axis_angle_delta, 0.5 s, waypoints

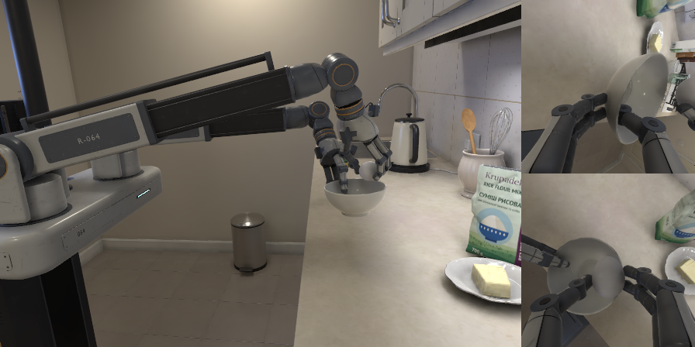R 780 19 192, 28 30 -91, 76 -65 2, 38, tips 0 -28 146, 12 28 147, -12 26 147. L 727 118 116, 26 -61 -75, 28 -69 67, 0, tips 0 8 145, 12 -8 146, -12 -7 146. Camera 680 -808 399, -18 95 -24, 98 17 -6

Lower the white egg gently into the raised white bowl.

right position: -2.3 2.8 -0.4; rotation: 0.00 0.15 0.99 10.1; gripper: 2.3; thumb: 0.0 0.9 -0.2; index: 0.0 -0.7 -0.2; middle: 0.0 -0.5 -0.1
left position: 0.7 -0.3 0.0; rotation: -0.97 -0.22 -0.10 0.4; thumb: 0.0 -2.3 -1.3; index: 0.0 1.9 -1.0; middle: 0.0 1.6 -0.7
